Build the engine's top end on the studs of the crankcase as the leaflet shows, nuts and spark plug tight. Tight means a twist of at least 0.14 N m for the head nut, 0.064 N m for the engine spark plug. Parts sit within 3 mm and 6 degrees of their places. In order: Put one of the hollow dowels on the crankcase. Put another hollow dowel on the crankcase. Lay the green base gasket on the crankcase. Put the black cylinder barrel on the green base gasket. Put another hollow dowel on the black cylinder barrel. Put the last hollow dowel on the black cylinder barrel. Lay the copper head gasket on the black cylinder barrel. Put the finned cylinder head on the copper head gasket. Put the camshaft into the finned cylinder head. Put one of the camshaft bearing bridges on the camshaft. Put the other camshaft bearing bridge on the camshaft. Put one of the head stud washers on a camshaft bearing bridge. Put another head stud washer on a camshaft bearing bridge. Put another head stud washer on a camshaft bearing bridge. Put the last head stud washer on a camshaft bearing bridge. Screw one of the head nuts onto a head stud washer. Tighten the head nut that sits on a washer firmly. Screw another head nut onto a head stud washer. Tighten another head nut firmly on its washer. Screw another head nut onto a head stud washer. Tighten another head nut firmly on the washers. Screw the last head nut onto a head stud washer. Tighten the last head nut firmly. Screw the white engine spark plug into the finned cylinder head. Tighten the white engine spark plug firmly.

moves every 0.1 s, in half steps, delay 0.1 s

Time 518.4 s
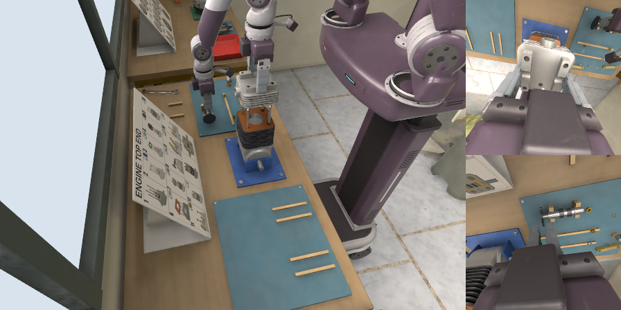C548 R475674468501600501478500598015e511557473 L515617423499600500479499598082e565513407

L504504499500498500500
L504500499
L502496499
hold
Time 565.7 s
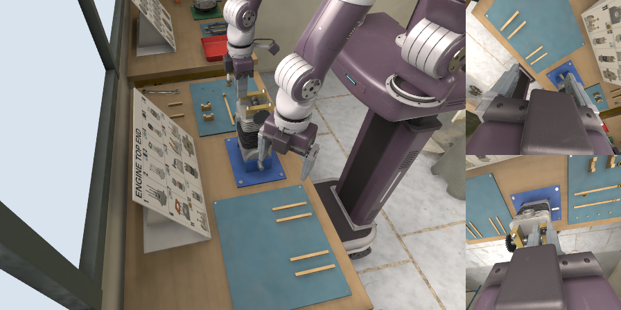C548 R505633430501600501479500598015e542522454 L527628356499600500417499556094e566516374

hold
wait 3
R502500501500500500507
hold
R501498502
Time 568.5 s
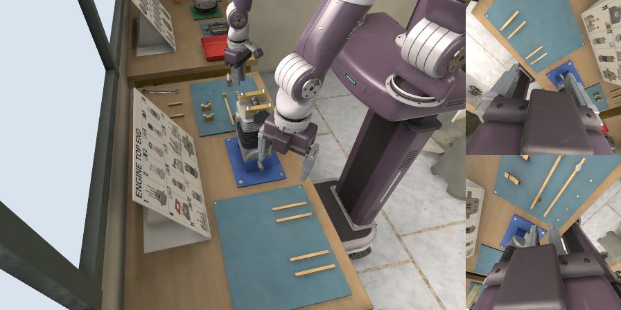C548 R504654477502600499559499581022e528530478 L527628356499600500417499556094e566516374

R500560577502536501500
R500560577502536501500
R500560577501536502500
R500560575501536502500
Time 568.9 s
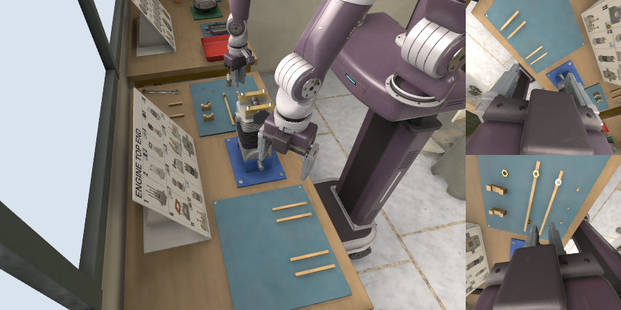C548 R504668493502600499579499561022e521541490 L527628356499600500417499556094e566516374

R501558573502538501500
R501550565502536501500
R500542554501534502500
R500530537501532502500
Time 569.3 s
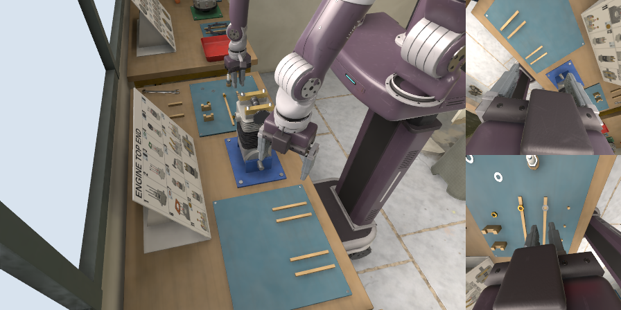C548 R504680507502600499593499538022e518553502 L527628356499600500417499556094e566516374

R502518523502528501500
R501508511502516501500
R499500504
hold
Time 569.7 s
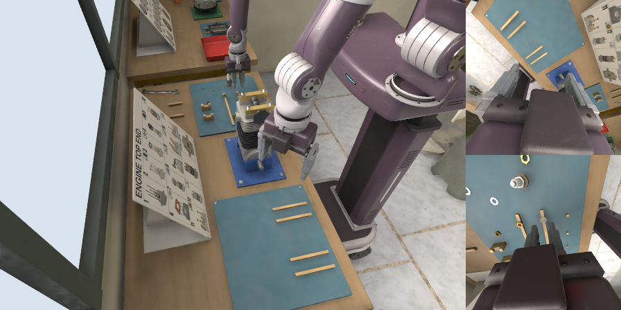C548 R504684512501600500598499522022e517558507 L527628356499600500417499556094e566516374

hold
hold
R502506499
R502514499
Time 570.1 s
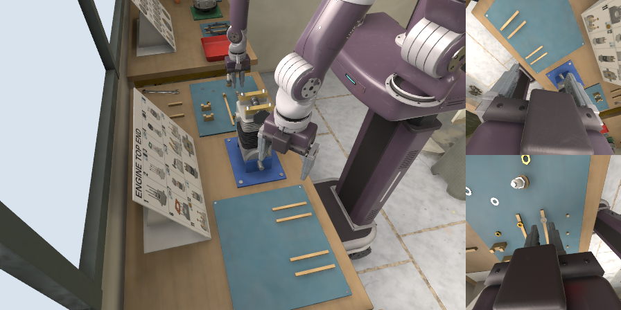C548 R503684512501600500598499522022e518558507 L527628356499600500417499556094e566516374

R502526501
R502534501
R502536501
R502532499
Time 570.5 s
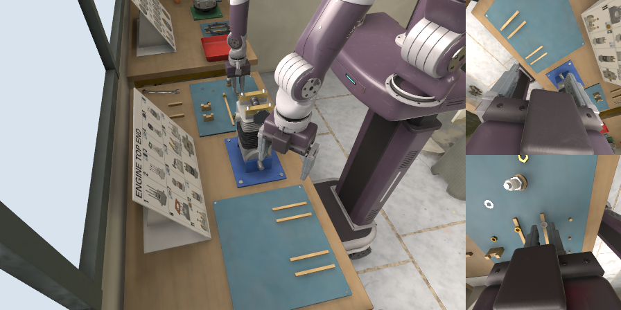C548 R504690512501600500597499522022e516563507 L527628356499600500417499556094e566516374

R502522499
R502510501
R502502501
hold
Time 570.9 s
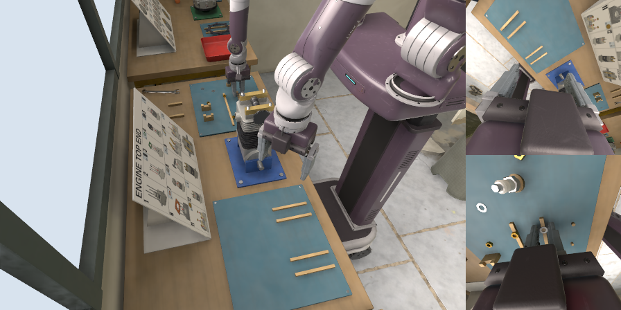C548 R504695512501600500597499522022e516569508 L527628356499600500417499556094e566516374

R502498501500500500497
R502498501500500500496
R501498498500500500497
hold
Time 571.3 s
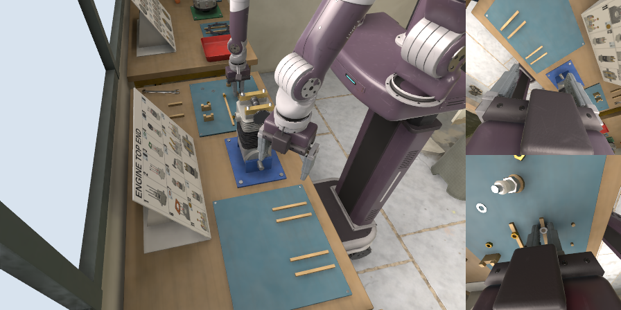C548 R504695512501600500597499522016e516569508 L527628356499600500417499556094e566516374

R502498501499500502497
R502498501
hold
hold
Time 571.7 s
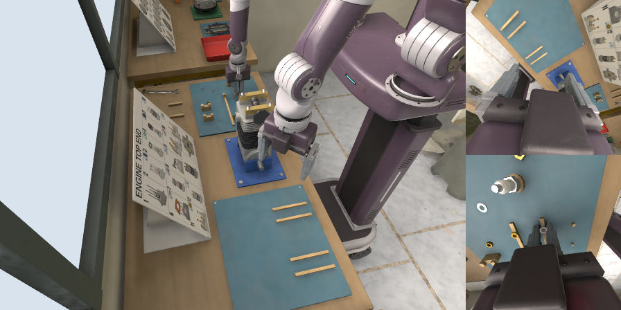C548 R504695512500600500597500522015e516569508 L527628356499600500417499556094e566516374

R502492499
R503482497
R506468487500496500500
R509454475501492498500
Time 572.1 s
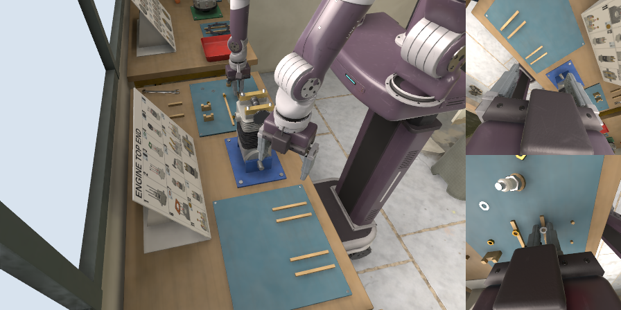C548 R504692511500600500597500523015e516567507 L527628356499600500417499556094e566516374

R512440456501488498500
R516432440500482500500
R519428429500476500500
R520428420498474499500
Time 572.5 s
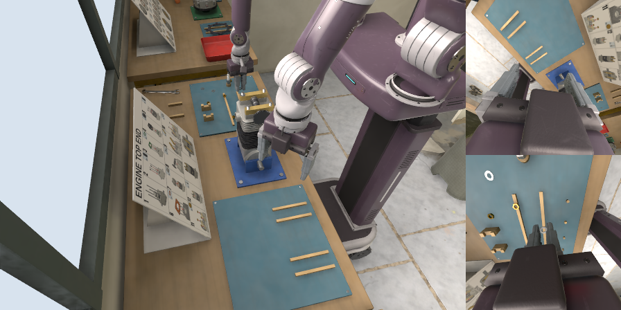C548 R506679501500600500594500534015e517555500 L527628356499600500417499556094e566516374

R520430418499472498500
R520430420499470498500
R520428420500470500500
R522428421500474500500
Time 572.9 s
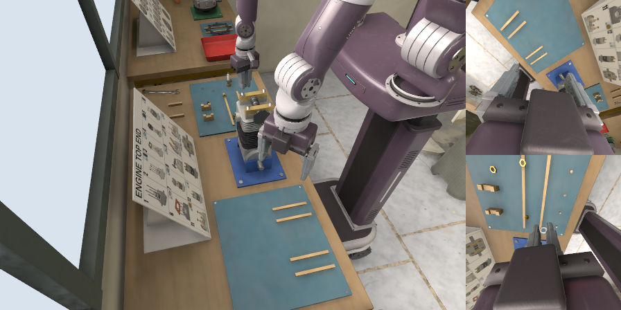C548 R510664484500600500585499553015e523540486 L527628356499600500417499556094e566516374

R522428421
R522428419499504498500
R520428418499514498500
R520430420499518498500
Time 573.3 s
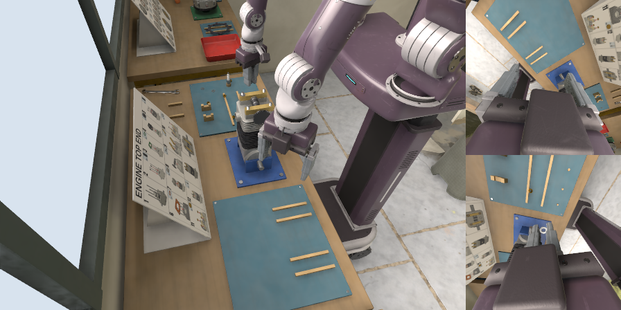C548 R515648467500600501582499557015e534526473 L527628356499600500417499556094e566516374

R520428420498518499500
R520428420498518499500
R520428418496518499500
R520432420497518497500
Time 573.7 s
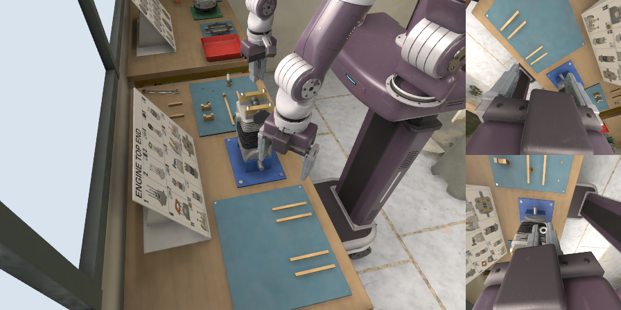C548 R518633450500600501589500546015e547515465 L527628356499600500417499556094e566516374

R518446426499518498500
R515466438499518498500
R512496456498520499500
R507520473498518499500
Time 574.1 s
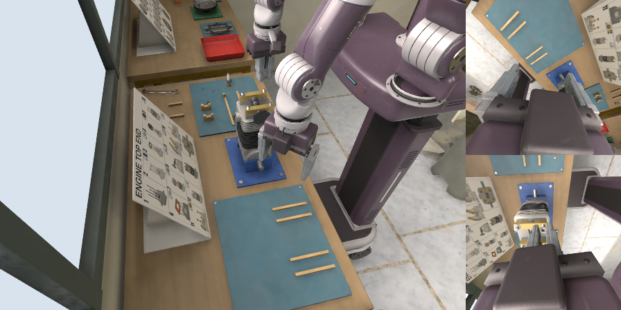C548 R522623436500600501594500533015e555511461 L527628356499600500417499556094e566516374

R504528486498516499500
R503524497498514499500
R504512501
hold
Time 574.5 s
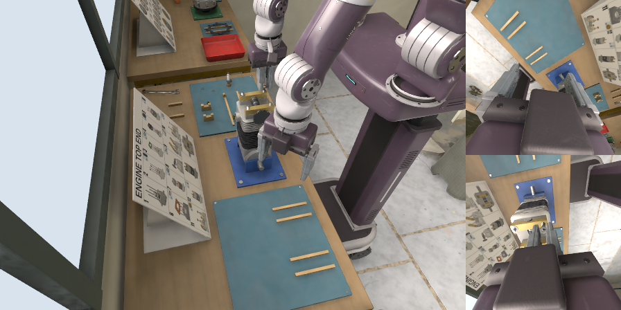C548 R522629433501600501597499522015e553514457 L527628356499600500417499556094e566516374

hold
hold
hold
R499500502
R499502502
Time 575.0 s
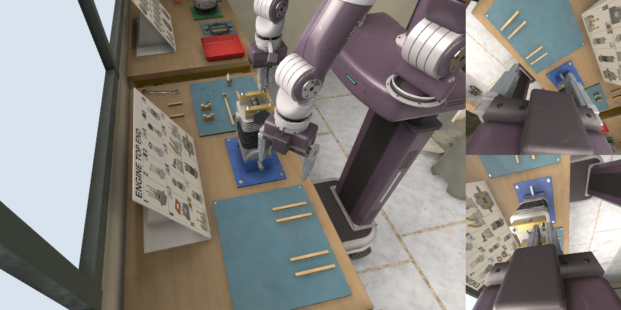C548 R522629433500600500597500522015e553514457 L527628356499600500417499556094e566516374

R501504502
R501506502
R501508502
R501510502500502500500
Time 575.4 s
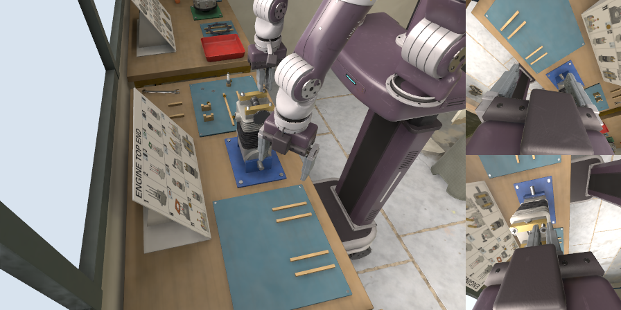C548 R522630433500600500597500522015e552515457 L527628356499600500417499556094e566516374

R501510502
R501508502500500500500
R502504501
R502502501
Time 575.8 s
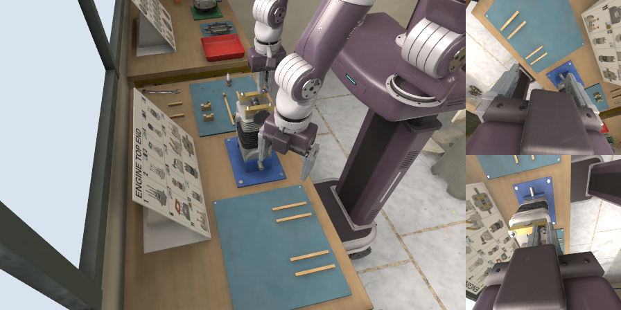C548 R522632433501600501598499522015e551516456 L527628356499600500417499556094e566516374

hold
hold
hold
R502498501500500500507
hold
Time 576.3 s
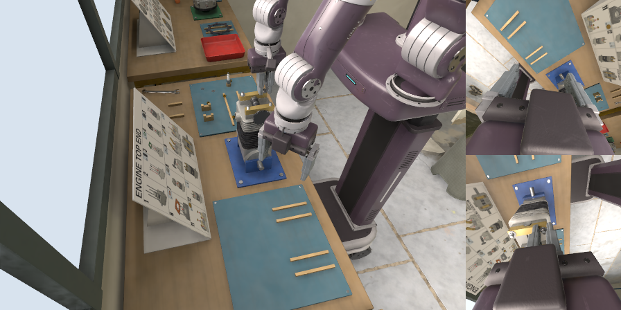C548 R522633433501600501598499522015e551516456 L527628356499600500417499556094e566516374

hold
R501500502
R501496502
R501490502
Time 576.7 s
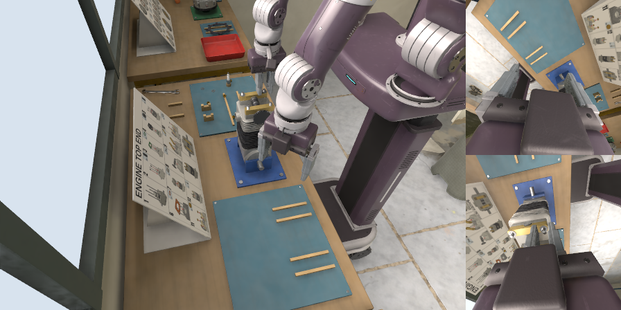C548 R522633433501600501598499522022e551516456 L527628356499600500417499556094e566516374

R501478504
R500468506
R496470514
R488482528
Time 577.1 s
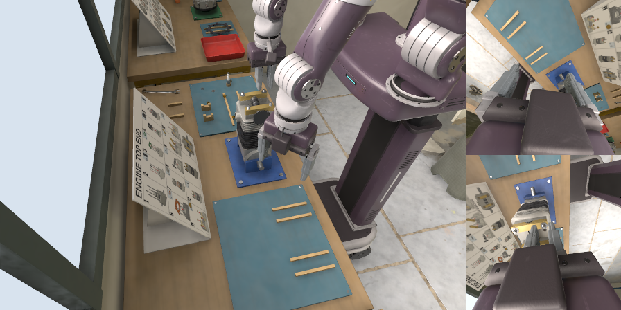C548 R522628434500600501598499522022e553514458 L527628356499600500417499556094e566516374

R480502544
R471526562
R463542575
R462550579
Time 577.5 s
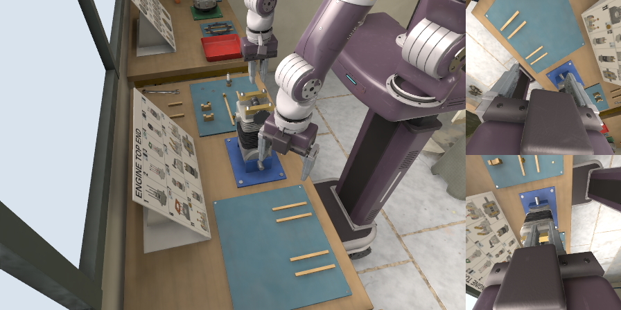C548 R516630444501600500598499522022e550514462 L527628356499600500417499556094e566516374

R461554581
R461556581
R461554581
R461554581
